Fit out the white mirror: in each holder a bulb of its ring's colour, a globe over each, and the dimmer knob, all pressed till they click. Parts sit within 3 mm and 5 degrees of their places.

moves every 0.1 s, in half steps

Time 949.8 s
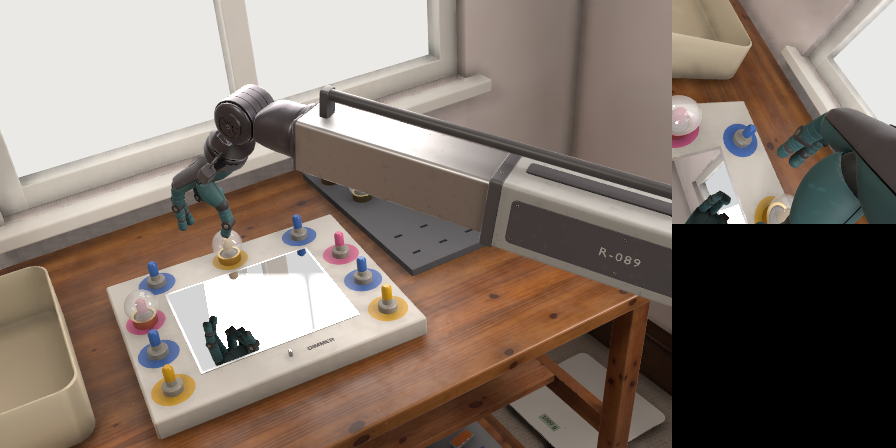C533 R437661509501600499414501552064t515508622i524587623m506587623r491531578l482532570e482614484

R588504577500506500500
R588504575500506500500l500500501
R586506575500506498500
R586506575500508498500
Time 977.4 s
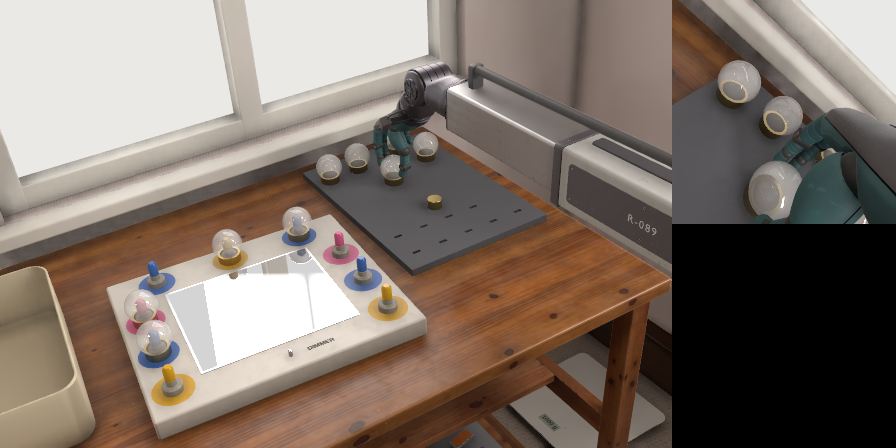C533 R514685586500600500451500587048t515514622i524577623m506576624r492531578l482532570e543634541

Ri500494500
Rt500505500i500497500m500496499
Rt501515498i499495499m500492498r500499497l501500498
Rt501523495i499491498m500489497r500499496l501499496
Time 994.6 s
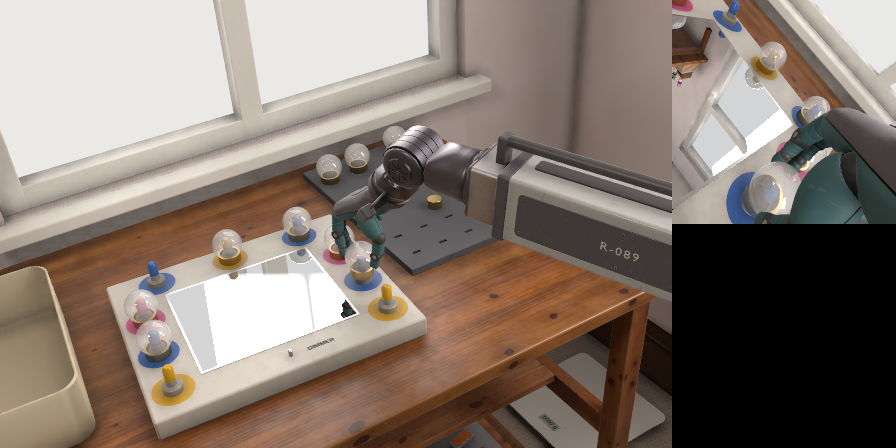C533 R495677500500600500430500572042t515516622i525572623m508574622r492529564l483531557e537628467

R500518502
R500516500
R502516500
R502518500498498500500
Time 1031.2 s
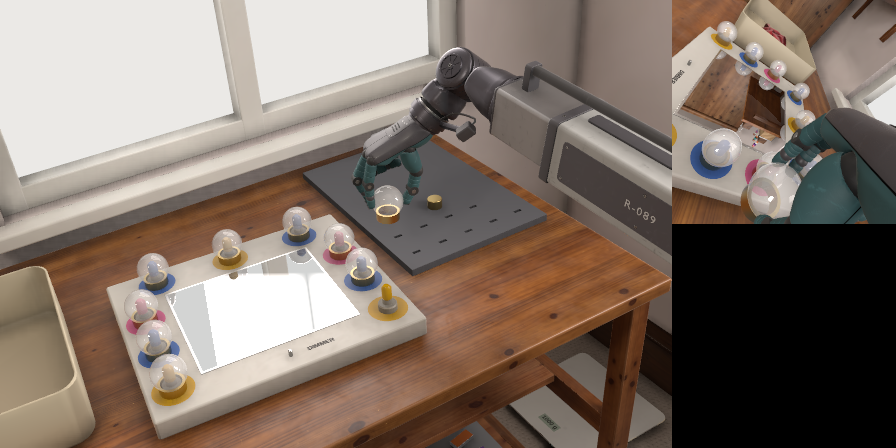C533 R507661514488599499402488485044t515514622i524573623m506574623r492529565l483531557e554619503

R487494390498462502500
R487494390498466500500
R487498394498472500500
R487506402496476499500
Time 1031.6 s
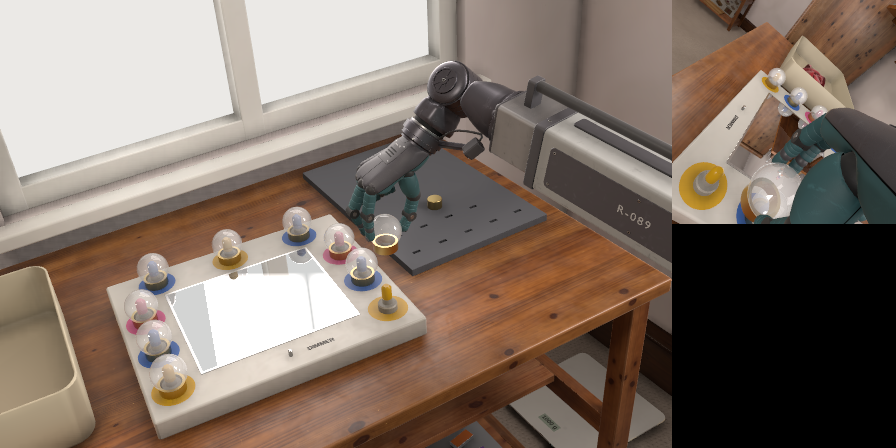C533 R504661491488599496408488463044t515514622i524573623m506574623r492529565l483531557e550618489

R490514421496482499500
R492520442498488500500
R496522467
R499522486
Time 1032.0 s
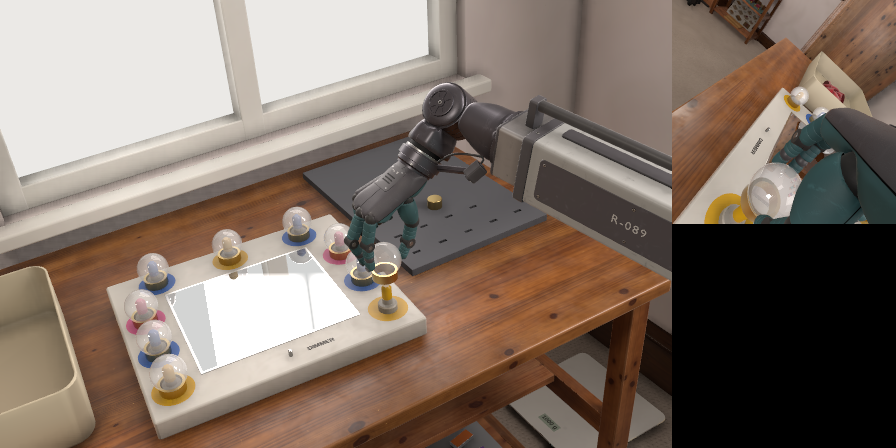C533 R503664480489599495411488457044t515514622i524573623m506574623r492529565l483531557e549621479

R499514496
hold
R500500502500498500500
hold
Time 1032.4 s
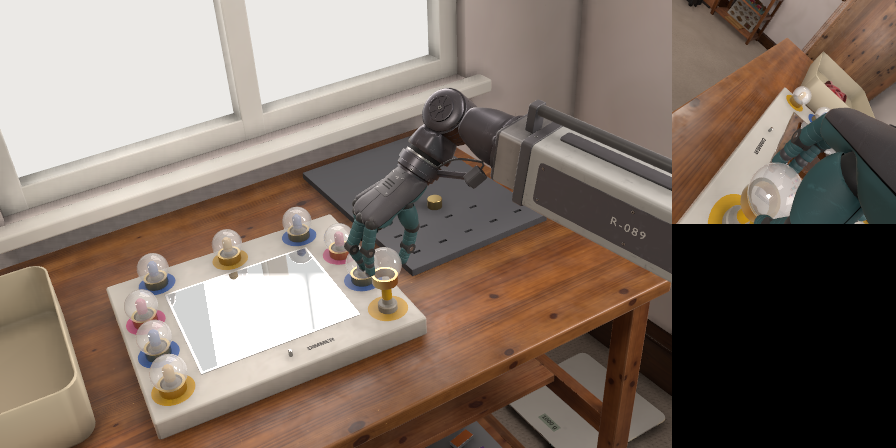C533 R503666479489599494411487456044t515514622i524573623m506574623r492529565l483531557e549623479

hold
hold
hold
hold
R499500504
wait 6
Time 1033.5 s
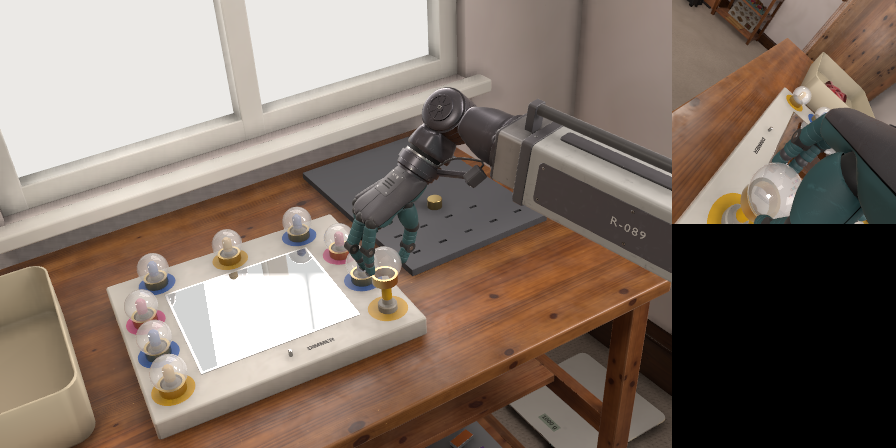C533 R503666479489599494411487456044t515514622i524573623m506574623r492529565l483531557e548623479

R501516504502500498500t504536488i497478495m500484495l500500502
R501532506506502499500t506550477i496470491m499476490
R499540504t507551476l501500501
R500540502t507551475i496467490m499474489r500500498l501500500
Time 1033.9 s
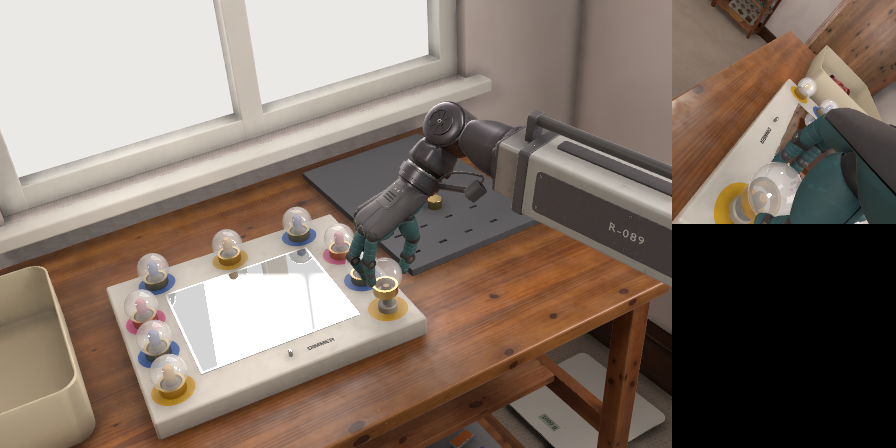C533 R503672480489599497411489456042t516516622i524573623m505573623r492529565l483531557e549627478

R500536502t505545481i497471492m500478492l501500499
R500530502t503538486i497474494m501482494
R500524500
R500518502
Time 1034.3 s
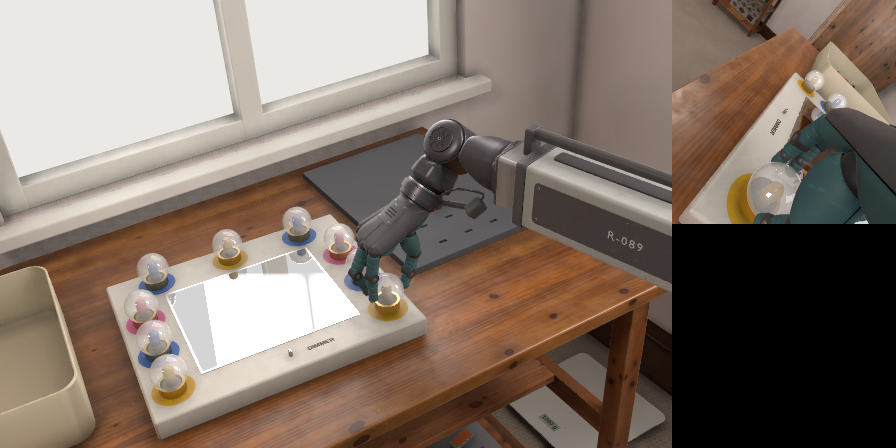C533 R503679480489599497411489456043t516515622i525573624m507573623r493529564l483531556e549632478

R500516502l500500501
R500516502
R500520502t505543482i496472492m499479492
R500522502t506547479i495469491m499476491
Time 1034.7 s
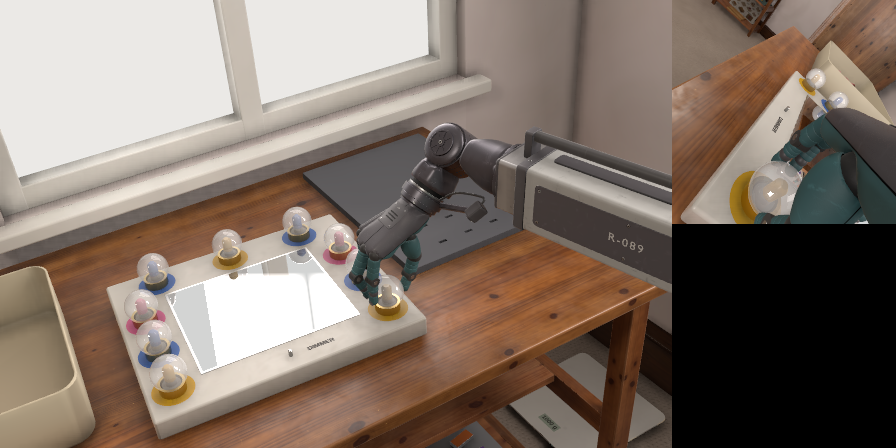C533 R504680480489599497411489456042t515516622i525573624m507574623r493529564l483531556e549633478

R502524502t506551475i495468490m498473489
R501526504
R499526504
R497524506500500498500
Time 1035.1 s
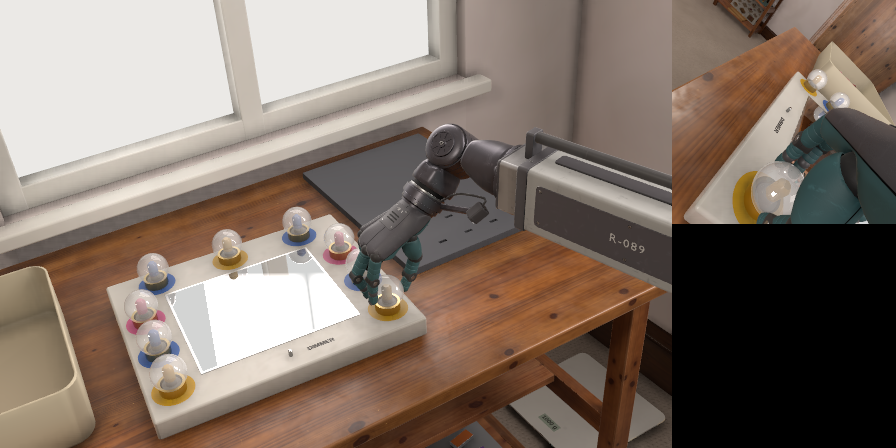C533 R504680480489599497411489456042t513517622i521574623m503574623r493529564l483531556e549634479

hold
hold
R497514504t505539485i500474494m502479493
R495504503t501514497i501491499m501493498
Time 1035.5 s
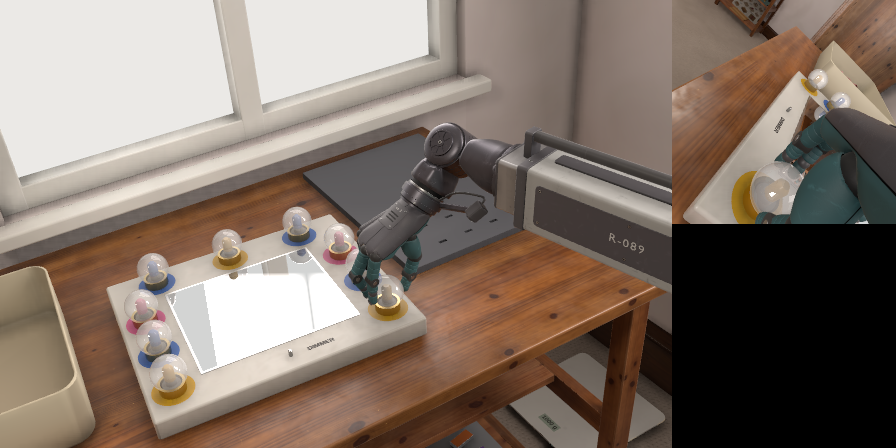C533 R504680480490599498411490456042t515517622i522574623m503574623r493529564l483531556e549633479

R495500503t499500500i499500500m500501500r500500501
R498496502t499500500i498501500m499501500r500500501
R498494502t498500499i498501500m499501500r500500499
R498492502i499501500m499501500r500500499
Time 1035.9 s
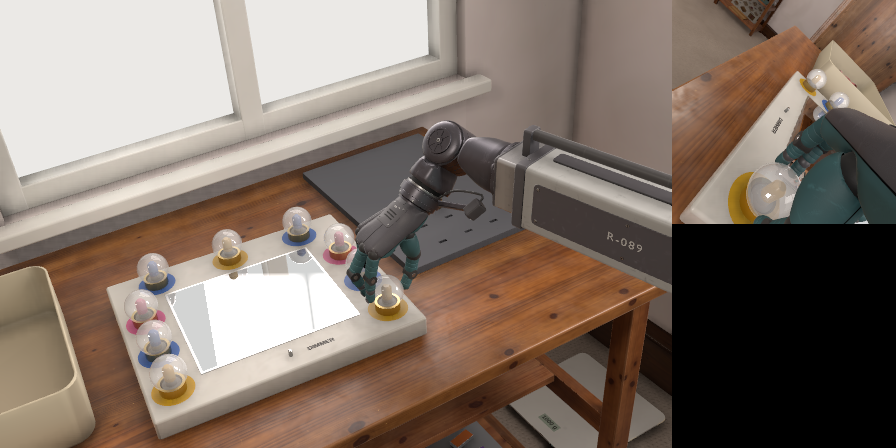C533 R503679480490599498411490456047t515513622i521576624m503575623r493529565l483531557e548633478

R500484502t499499499i500503500m500503500
R501474504t501501500i503508499m504501500r499503513l499502514
R502456511500502500500t501500500i503504499
R506442523500506500500t501499500i503498499
